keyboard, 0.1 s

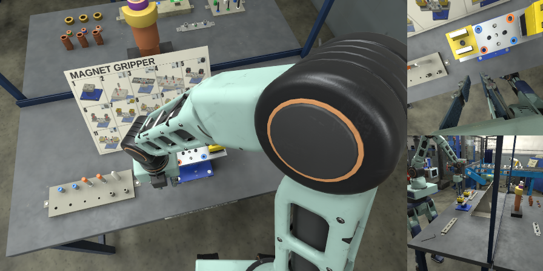R -108 701 211, 1 100 1, 98 -1 20, 29. Base. Camera 824, 0 89 46, 100 0 0

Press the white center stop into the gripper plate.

> a27 r3 w7
